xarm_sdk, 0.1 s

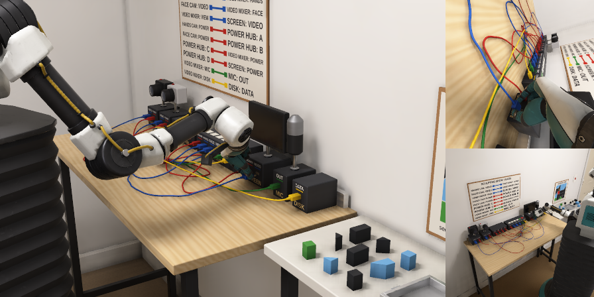R 576 -326 45, 51 -19 -84, 34 94 0, 7, tips 15 31 124, 15 62 125, 7 45 65, -10 42 58, -22 41 53. Base. Camera -585 -1251 600, 72 62 -31, 65 -76 -3
arm.set_servo_cartesian([576.2, -325.6, 44.7, -179.8, 32.9, 160.2])
arm.set_gripper_position(64)
arm.move_thumb(15.0, 31.3, 124.4)
arm.move_index(15.3, 62.3, 125.3)
arm.move_middle(6.9, 44.7, 64.6)
arm.move_ring(-10.3, 42.1, 58.2)
arm.move_little(-21.8, 40.9, 52.7)
base.move(0.0, 0.0, 0.0)

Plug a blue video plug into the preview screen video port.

arm.set_servo_cartesian([580.6, -327.3, 46.9, -179.8, 32.1, 160.6])
arm.set_gripper_position(0)
arm.move_thumb(15.3, 37.0, 123.0)
arm.move_index(16.2, 55.7, 123.5)
arm.move_middle(6.8, 44.9, 64.1)
arm.move_ring(-10.3, 42.2, 58.2)
arm.move_little(-21.4, 40.9, 52.8)
base.move(0.0, -0.1, 0.0)
